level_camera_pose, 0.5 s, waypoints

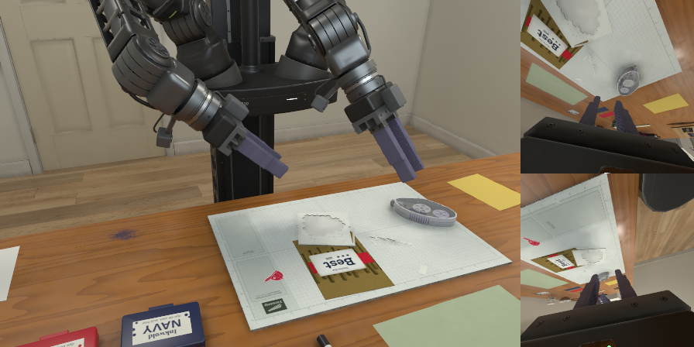R 24 294 617, 73 66 17, -22 -1 98, 36. L 249 297 597, 50 79 -35, 58 0 82, 32. Camera 412, 0 45 89, 100 1 0
R506574404573566517478499598036 L562574399550579465558500582032

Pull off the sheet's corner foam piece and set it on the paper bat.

done
